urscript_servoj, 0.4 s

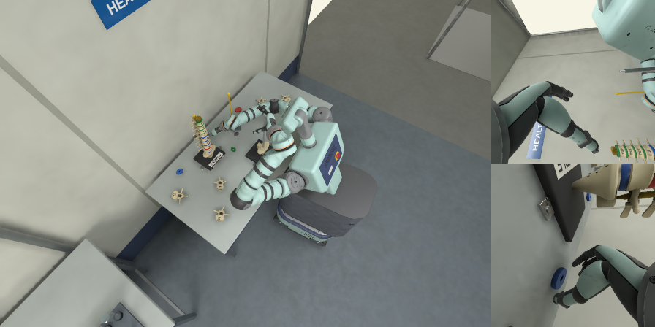R joints 102 27 -58 73 55 -72 16, 758 48 733, 57 -30 -77, 47 88 0, 39, tips 12 4 105, 13 75 106, 5 37 62. L joints 155 85 -33 114 135 -107 37, 381 163 1217, 82 -4 -57, -23 88 -41, 81, tips 13 10 103, 18 -89 104, 3 -90 105. Torso joints 29. Base. Camera 84 727 2056, 26 -39 -89, -87 -49 -4
servoj([1.7822, 0.4666, -1.0202, 1.2768, 0.9578, -1.2541, 0.2792]) # right
rq_move(131) # right
set_thumb([0.012, 0.004, 0.105]) # right
set_index([0.013, 0.075, 0.106]) # right
set_middle([0.005, 0.037, 0.062]) # right
servoj([2.7011, 1.4793, -0.5736, 1.9968, 2.3634, -1.8636, 0.6467]) # left
rq_move(0) # left
set_thumb([0.013, 0.010, 0.103]) # left
set_index([0.018, -0.089, 0.104]) # left
set_middle([0.003, -0.090, 0.105]) # left
set_torso([0.029])
set_base([0.000, 0.000, 0.0000])

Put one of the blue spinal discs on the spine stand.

servoj([1.7663, 0.4357, -1.0335, 1.1855, 0.9121, -1.1648, 0.2304]) # right
rq_move(154) # right
set_thumb([0.012, 0.008, 0.105]) # right
set_index([0.013, 0.069, 0.106]) # right
set_middle([0.005, 0.037, 0.063]) # right
